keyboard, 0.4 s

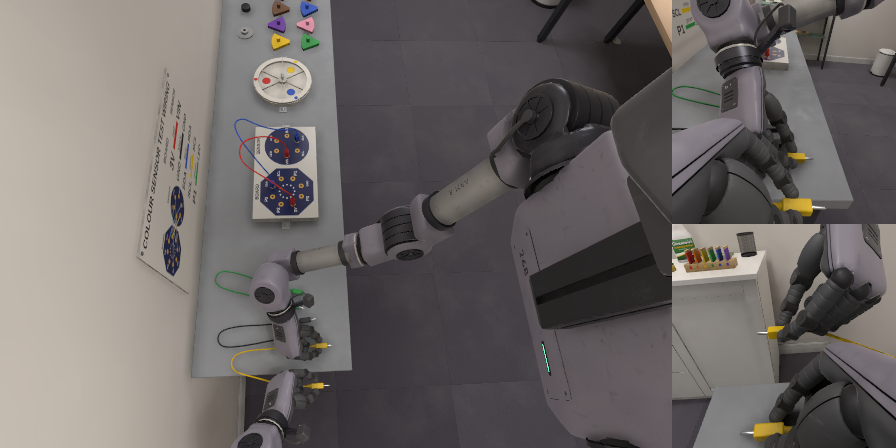R 8 998 85, 61 79 -3, -24 15 -96, 1, tips 15 35 125, 21 58 126, 5 44 74, -11 40 66, -27 38 59. L 1 952 -7, 61 79 6, 30 -16 -94, 1, tips 15 -35 124, 21 -57 125, 5 -44 64, -12 -42 58, -27 -39 53. Base. Camera 1812, 5 92 38, 100 -6 0

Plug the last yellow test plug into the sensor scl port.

R> a1 r37 w1 j2 x1 thumb 1 6 -2 index -1 -5 -2 middle 0 0 -3 ring 0 0 -3 little 0 0 -2 L> a5 r61 w3 e1 j8 x1 thumb 1 -2 -1 little 0 -1 -1
